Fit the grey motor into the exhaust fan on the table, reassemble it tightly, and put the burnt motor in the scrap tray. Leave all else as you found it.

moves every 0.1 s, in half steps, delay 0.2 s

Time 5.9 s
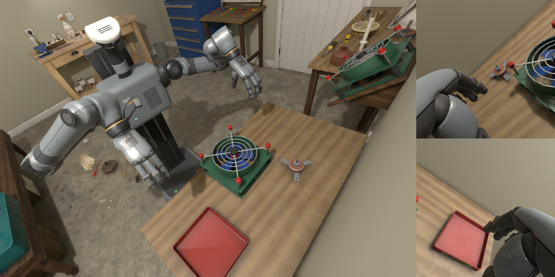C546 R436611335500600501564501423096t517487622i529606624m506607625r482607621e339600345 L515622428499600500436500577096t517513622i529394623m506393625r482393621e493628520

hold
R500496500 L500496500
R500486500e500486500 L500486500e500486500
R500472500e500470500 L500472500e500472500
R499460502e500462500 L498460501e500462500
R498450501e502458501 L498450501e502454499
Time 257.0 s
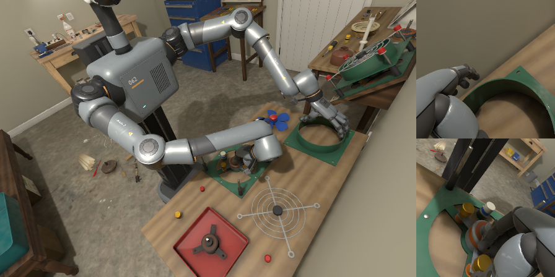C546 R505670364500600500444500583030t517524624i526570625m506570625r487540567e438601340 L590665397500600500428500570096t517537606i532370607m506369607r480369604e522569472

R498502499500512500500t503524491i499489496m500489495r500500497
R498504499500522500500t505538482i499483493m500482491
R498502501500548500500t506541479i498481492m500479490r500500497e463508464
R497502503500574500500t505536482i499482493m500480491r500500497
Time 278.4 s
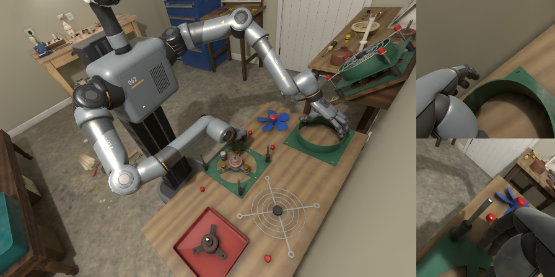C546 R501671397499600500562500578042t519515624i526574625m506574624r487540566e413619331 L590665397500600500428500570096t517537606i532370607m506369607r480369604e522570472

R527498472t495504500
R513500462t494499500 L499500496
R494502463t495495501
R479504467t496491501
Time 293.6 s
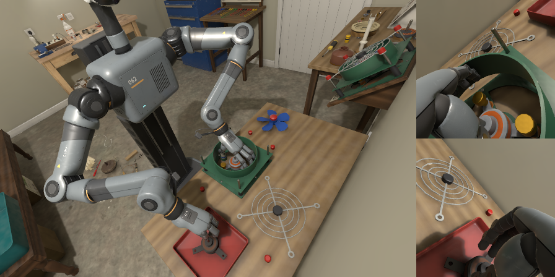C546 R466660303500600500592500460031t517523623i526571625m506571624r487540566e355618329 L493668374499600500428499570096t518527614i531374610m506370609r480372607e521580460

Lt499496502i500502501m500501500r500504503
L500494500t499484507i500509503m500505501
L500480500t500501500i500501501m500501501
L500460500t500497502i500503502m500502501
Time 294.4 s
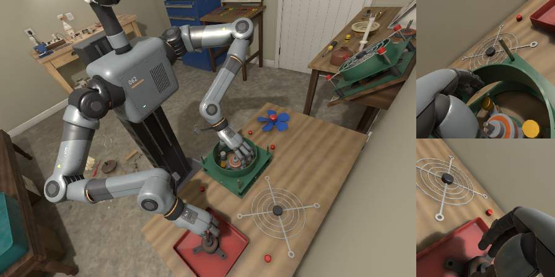C546 R466660303500600500592500460031t517523623i526571625m506571624r487540566e355618329 L493660374498600501428498569096t517517620i530387618m506384617r481381614e521574462

L538454542501516498500m500498500e495458576
L553472559501522498500r500499499e487468600
L563486569501528498500e478474612
L566494574500530500500e467476613
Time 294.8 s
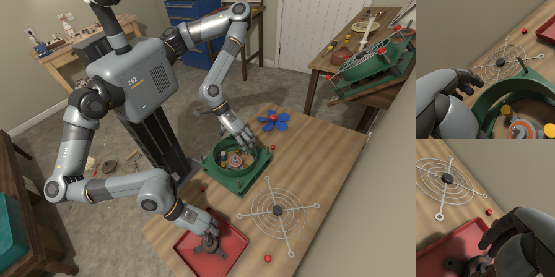C546 R465660303500600500592500460031t517523623i526571625m506571624r487540566e355618329 L498645379499600501433498574096t517524616i530382616m506381617r481382614e521563474

L570498575500532500500e459476605
L570504575500532500500e456478587
L570514575500530500500e459482567
L570526575500530500500
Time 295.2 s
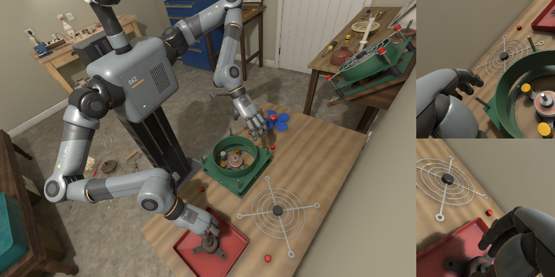C546 R466659303500600500592500460031t517523623i526571625m506571624r487540566e355618329 L515643396499600501455499589096t517525616i530382616m506380618r481381613e512556503

L565534569500528500500
L561540564502528499500
L556542558502526499500e498492499
L551538553502522499500e503502497
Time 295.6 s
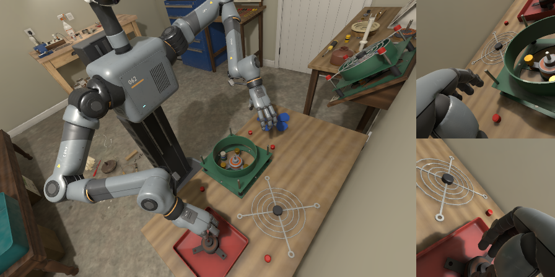C546 R466659303500600500592500460031t517523623i526571625m506571624r487540566e355618329 L528648410499600500473499596096t517525616i530382616m506380618r481381613e507554510

L546534551502520501500e505510497
L539528545500518500500e504516501
L529522536500516500500e503520503
L517512522
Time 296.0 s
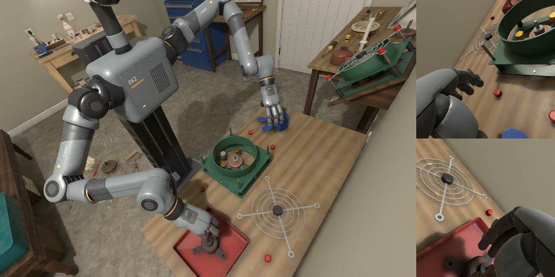C546 R466660303500600500592500460031t517523623i526571625m506571624r487540566e355618329 L540657422500600501490499599096t517525616i530382616m506380618r481381613e507554510

L505504506
hold
hold
hold
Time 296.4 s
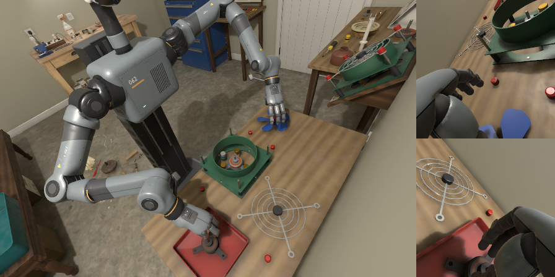C546 R466660303500600500592500460031t517523623i526571625m506571624r487540566e355618329 L544660427499600501497499600096t517525616i530382616m506380618r481381613e507557510

Lt500499500i500501501m500501500r500501501
Lt500496502i499505504m500504502r502519505
Lt500492504i499509506m500508504r505557496
Lt500490505i499510506m500510506r506572469
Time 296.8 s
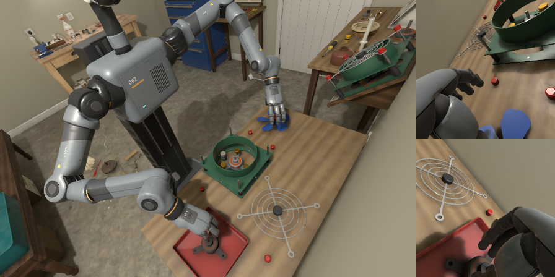C546 R466660303500600500592500460031t517523623i526571625m506571624r487540566e355618329 L544660427500600501497499600096t517525616i530382616m506381618r481381614e507557510

Lt500492504i499508504m500508505r504553452
Lm500505503r501522463
hold
Lr500501493
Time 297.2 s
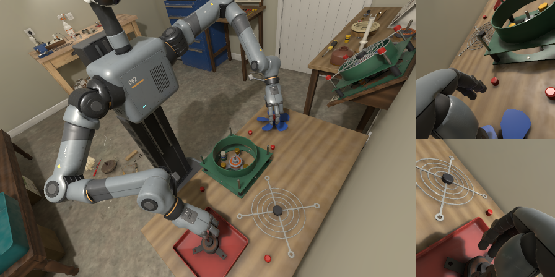C546 R466660303500600500592500460031t517523623i526571625m506571624r487540566e355618329 L544660427500600501497499600096t517514621i529393623m506391624r487459579e507557510

L501500502t500498501i499506501m500503500r500500495
L509504513500502500500t500492502i499512501m500508500
L517508526498502499500t500489502i499515501m500512500
L520512533t500489501i499513500m500512500
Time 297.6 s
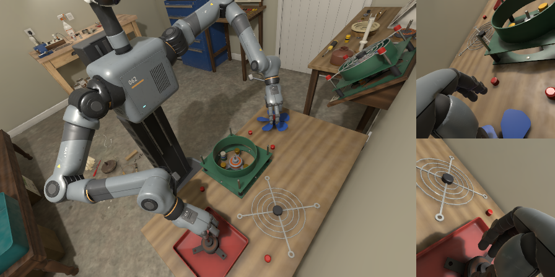C546 R466660303500600500592500460031t517523623i526571625m506571624r487540566e355618329 L545660428500600501497499600096t517512622i529398624m506394624r487460567e507557510

L520510531t500488500i499512500m500512500
L513506518t500490500i499511500m500512500
L505502506t500489500i499505500m500512500
Lt500497500i500501500m500502500
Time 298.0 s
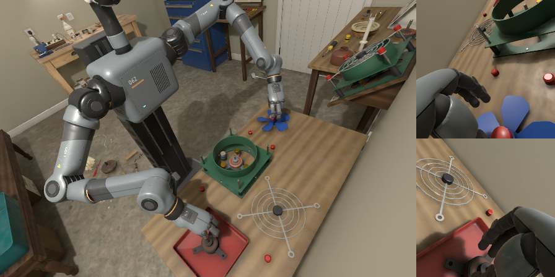C546 R466659303500600500592500460031t517523623i526571625m506571624r487540566e355618329 L549662434500600500498500600067t517497624i527416625m506410625r487460567e507559512

L500500500t500490500i500505500m500503500r500499499
L499500502498500499500t500499500i500502500m500502500r500499500
Lt500497500m500505500
L500502500t500491499i500504499m500505499r500501500
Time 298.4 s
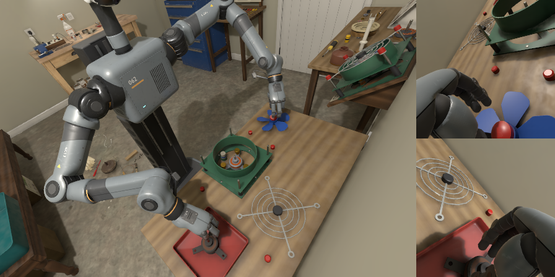C546 R466660303500600500592500460031t517523623i526571625m506571624r487540566e355618329 L549663434500600500498500600051t517488624i526422625m506417625r487460566e507559512

L500514500t500499500i500499500m500502500r500501500
L501528502t500492499i500503500m500505499
L501536502t500502500i500498500m500499500
L501536502t500502500i500499500
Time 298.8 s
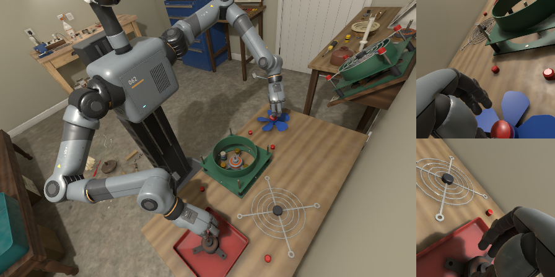C546 R466660303500600500592500460031t517523623i526571625m506571624r487540566e355618329 L549665434500600499498501600044t517483624i526423624m506422624r487460567e508560511

L500528500
L500518500t500497500i500503500m500502500
L498510499t500491500i499509500m500509500
L498504499t500496500i500501500m500501500
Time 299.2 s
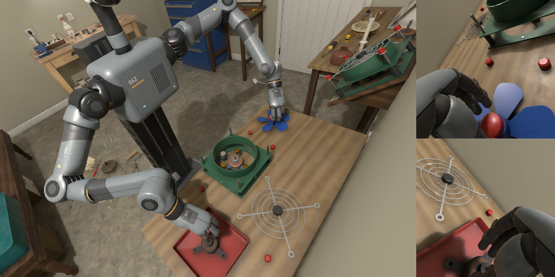C546 R466660303500600500592500460031t517523623i526571625m506571624r487540566e355618329 L549672435500600499498501600046t517484624i526422624m506421624r487460567e509564509

L500502500t501483497i499507499m500507499r500499498
L500502500t500498500i500503500m500503500r500499500
L500502500t500503500i500501500r500500501
L500502500t501490498i500505499m500504499r500501500
